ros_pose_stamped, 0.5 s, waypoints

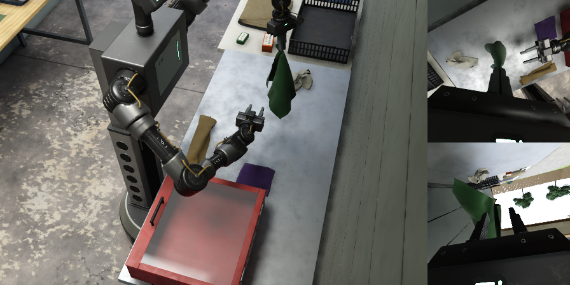R 458 119 171, -3 98 -17, -100 -3 0, 43. L 511 253 415, 15 -10 -98, -55 -84 0, 2. Base. Camera 798 -1168 1545, -25 59 -77, 93 36 -3
right_pose: {position: {x: 0.4576, y: 0.1187, z: 0.1712}, orientation: {x: -0.551, y: 0.533, z: 0.462, w: 0.446}}
right_gripper: {position: 0.0431}
left_pose: {position: {x: 0.5108, y: 0.2534, z: 0.4146}, orientation: {x: 0.955, y: -0.284, z: 0.084, w: 0.026}}
left_gripper: {position: 0.0018}
base: {forward: 0.0000, left: 0.0000, turn_left: 0.000}

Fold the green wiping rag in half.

right_pose: {position: {x: 0.4570, y: 0.1313, z: 0.1752}, orientation: {x: -0.551, y: 0.533, z: 0.461, w: 0.447}}
right_gripper: {position: 0.0401}
left_pose: {position: {x: 0.5114, y: 0.2534, z: 0.4152}, orientation: {x: 0.954, y: -0.285, z: 0.084, w: 0.026}}
left_gripper: {position: 0.0000}
base: {forward: 0.0005, left: 0.0000, turn_left: 0.000}
